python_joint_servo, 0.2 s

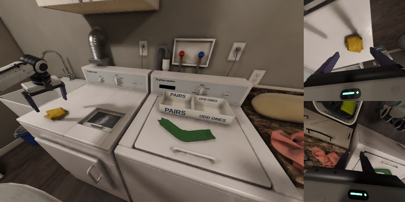R joints 149 95 -119 119 -81 101 -173, 365 -418 1081, 28 10 -95, -34 94 0, 45. L joints 101 88 -91 70 64 -91 66, 365 766 1021, 2 42 -91, -100 8 1, 125. Torso joints 374. Base. Camera 152 35 1362, 76 33 -56, 40 -92 0
right.servo_j([2.594, 1.664, -2.073, 2.085, -1.416, 1.760, -3.012])
right.gripper.move(0.045)
left.servo_j([1.769, 1.527, -1.588, 1.226, 1.115, -1.581, 1.147])
left.gripper.move(0.125)
torso.move(0.374)
base.move(0.000, 0.000, 0.000)

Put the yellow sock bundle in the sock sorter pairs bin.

right.servo_j([2.593, 1.663, -2.074, 2.084, -1.416, 1.760, -3.013])
left.servo_j([1.750, 1.490, -1.582, 1.096, 1.100, -1.536, 1.130])
